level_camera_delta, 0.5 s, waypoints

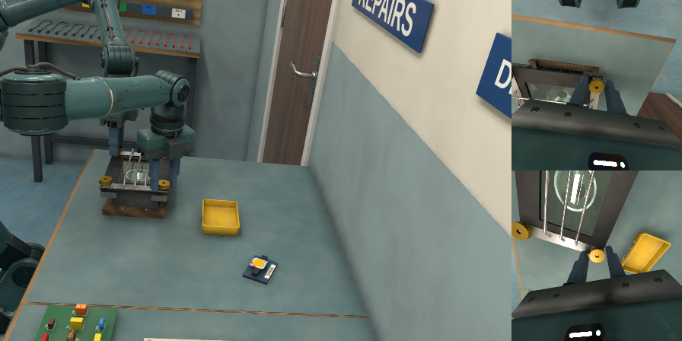R -126 534 944, -1 100 0, 79 1 61, 32. L -260 535 1090, -1 100 -2, 2 2 100, 32. Base. Camera 623, 6 45 89, 99 -13 0

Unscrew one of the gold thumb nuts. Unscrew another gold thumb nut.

R500499501499636500500 L500499500500635498500 B500500500
